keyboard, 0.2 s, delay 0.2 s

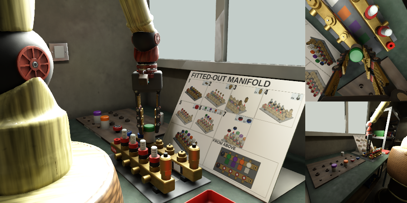R -19 260 770, 0 100 0, -100 0 7, 36. Base. Camera 1215, -1 22 97, 100 3 0

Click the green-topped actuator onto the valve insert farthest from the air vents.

> z11
